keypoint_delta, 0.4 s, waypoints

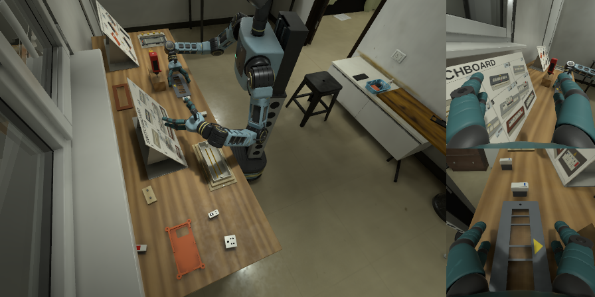R -205 897 1136, 31 60 -73, -92 0 -39, 107, tips 19 -62 131, 19 62 131, -19 62 131, -19 -62 131. L -137 668 649, -79 7 62, 61 -12 79, 112, tips 19 66 131, 19 -66 131, -19 -66 131, -19 66 131. Base. Camera 933, 7 81 58, 100 -9 0

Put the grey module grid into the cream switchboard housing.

R500507500496501498504501502t500500500i500500500m500500500r500500500 L500500500500500500500500500 B500500500
